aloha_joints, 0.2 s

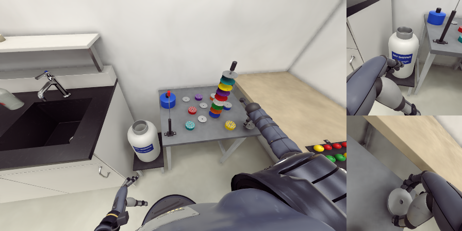R joints 0 50 9 74 12 -80 84, 382 -701 491, 1 -2 -100, -12 -99 2, 60, tips 15 7 124, 24 82 126, 6 82 125, -10 40 60, -21 40 54. L joints -44 25 -21 134 -1 -33 59, 262 80 510, 11 -63 -77, -98 -18 0, 96, tips 15 12 123, 21 -106 124, 4 -106 125, -13 -107 122, -28 -104 102. Torso joints 726. Base. Head -21 49. Camera 123 -28 1135, 61 -24 -75, -36 -93 0
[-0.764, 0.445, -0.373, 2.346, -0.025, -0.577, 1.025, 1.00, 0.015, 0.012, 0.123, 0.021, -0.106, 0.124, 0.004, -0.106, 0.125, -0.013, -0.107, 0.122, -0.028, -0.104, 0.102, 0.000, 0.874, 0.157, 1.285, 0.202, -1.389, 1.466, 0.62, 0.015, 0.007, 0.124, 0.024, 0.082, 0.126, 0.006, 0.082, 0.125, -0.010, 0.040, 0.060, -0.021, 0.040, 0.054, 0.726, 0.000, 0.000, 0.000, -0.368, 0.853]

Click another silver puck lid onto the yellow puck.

[-0.764, 0.446, -0.372, 2.345, -0.024, -0.575, 1.025, 1.00, 0.015, 0.012, 0.123, 0.021, -0.106, 0.124, 0.004, -0.106, 0.125, -0.013, -0.107, 0.122, -0.028, -0.104, 0.102, -0.070, 0.860, 0.179, 1.435, 0.211, -1.382, 1.461, 0.47, 0.016, 0.029, 0.122, 0.023, 0.071, 0.125, 0.006, 0.072, 0.123, -0.010, 0.041, 0.058, -0.021, 0.040, 0.052, 0.726, 0.000, 0.000, 0.001, -0.367, 0.853]
